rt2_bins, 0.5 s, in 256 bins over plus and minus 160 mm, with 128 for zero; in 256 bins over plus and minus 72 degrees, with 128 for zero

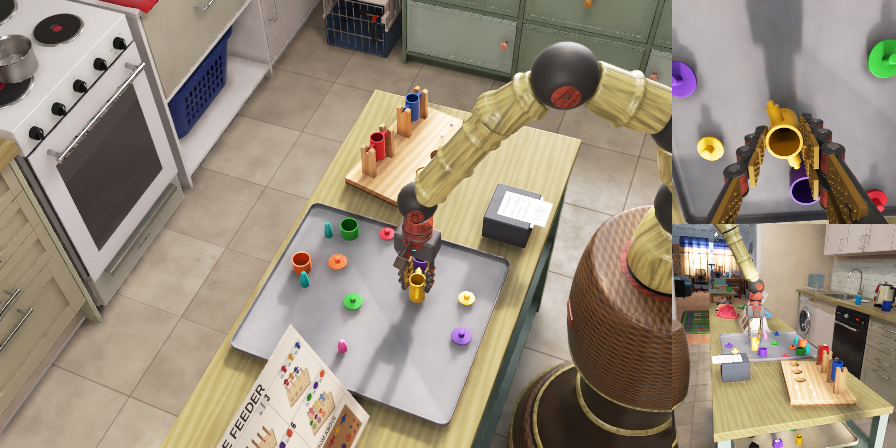R 544 -42 67, 0 0 -100, 92 -39 0, 36. Base. Camera 557 1012 1580, 9 -63 -77, -100 -6 -7

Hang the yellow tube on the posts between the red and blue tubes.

0 129 115 152 128 128 126 196 128 128 128
